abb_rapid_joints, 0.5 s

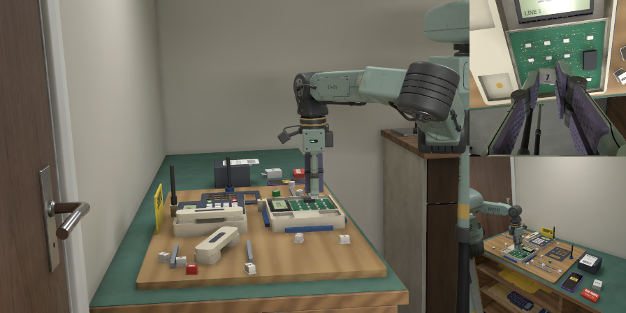R joints -71 108 73 137 66 87 -61, 533 -12 90, 0 -1 -100, -12 -99 1, 19. Torso joints 596. Base. Camera 745 1412 436, -1 -98 -18, -100 2 -5
MoveAbsJ [-71.4,108.3,73.4,136.9,65.5,87.1,-60.6], vmax, fine, tool0;
g_MoveTo 19.3;
Set_torso [595.8];
Set_base [0.0,0.0,0.0];

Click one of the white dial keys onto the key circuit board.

MoveAbsJ [-76.0,108.3,73.7,138.3,65.9,86.6,-64.0], vmax, fine, tool0;
g_MoveTo 13.6;
